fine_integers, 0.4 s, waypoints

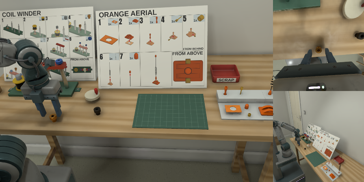R 251 -71 40, 1 -1 -100, 0 -100 1, 46. Camera -341 -481 572, 79 15 -59, 12 -99 -9
25126,-7088,4019,31334,11,125,4583

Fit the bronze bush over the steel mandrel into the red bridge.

25191,-7162,2884,31343,3,123,4583
